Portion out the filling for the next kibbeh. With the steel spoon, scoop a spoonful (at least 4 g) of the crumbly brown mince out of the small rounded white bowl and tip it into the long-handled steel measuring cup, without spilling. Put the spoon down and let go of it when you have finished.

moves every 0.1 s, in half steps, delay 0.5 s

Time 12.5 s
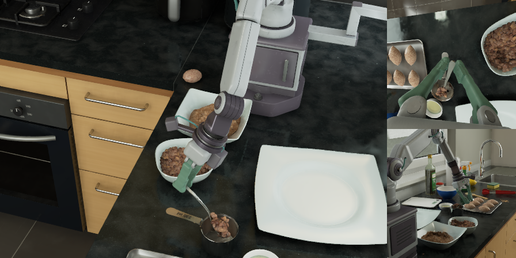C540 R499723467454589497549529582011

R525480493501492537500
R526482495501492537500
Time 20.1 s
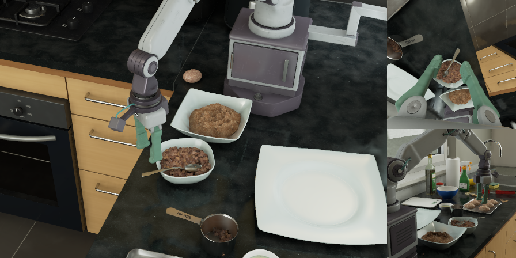C540 R480717485503600498446504584040

hold
hold
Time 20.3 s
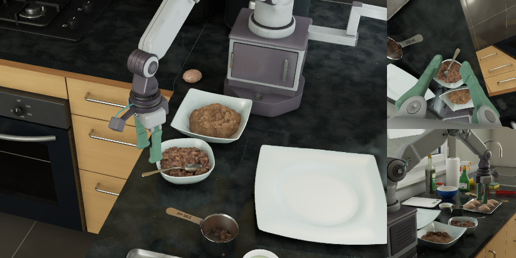C540 R480717485503600498446504584040

hold
hold
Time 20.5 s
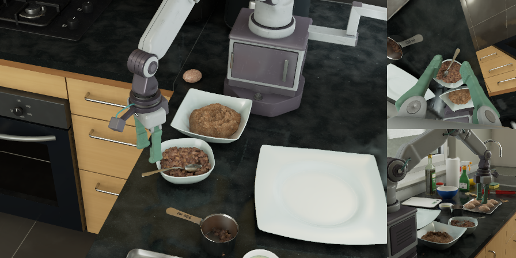C540 R480717485503600498446504584040

done
